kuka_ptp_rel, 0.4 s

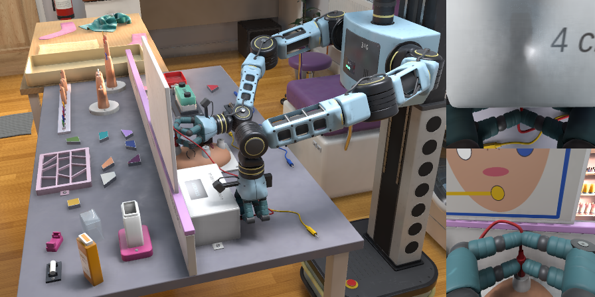R joints 81 5 -111 64 -13 -57 -153, 722 18 906, 99 10 -3, 10 -99 0, 0, tips 19 -4 109, 19 6 109, -19 9 107, -19 -8 107. L joints 96 37 -114 47 -72 78 -86, 605 376 822, 1 0 -100, -6 -100 0, 1, tips 19 9 106, 19 -9 106, -19 -5 108, -19 5 109. Torso joints 597. Base. Camera 935 1321 1561, -24 -85 -47, -96 29 -4

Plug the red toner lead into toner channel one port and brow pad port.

R: PTP_REL {A1 3.31, A2 5.48, A3 0.65, A4 10.37, A5 1.58, A6 -2.76, A7 -2.46}
R: GRIP(29.8)
R: SET_thumb({thumb_x 0.0, thumb_y -30.8, thumb_z 11.9})
R: SET_index({index_x 0.0, index_y 35.7, index_z 20.0})
R: SET_middle({middle_x 0.0, middle_y 31.2, middle_z 16.9})
R: SET_ring({ring_x 0.0, ring_y -32.6, ring_z 17.6})
L: PTP_REL {A1 3.37, A2 3.31, A3 -0.36, A4 7.29, A5 -1.14, A6 0.72, A7 3.71}
L: GRIP(32.4)
L: SET_thumb({thumb_x 0.0, thumb_y 24.8, thumb_z 11.2})
L: SET_index({index_x 0.0, index_y -32.2, index_z 18.0})
L: SET_middle({middle_x 0.0, middle_y -36.5, middle_z 19.2})
L: SET_ring({ring_x 0.0, ring_y 37.8, ring_z 19.9})
SET_base({forward 0.3, left 0.0, turn_left -0.03})
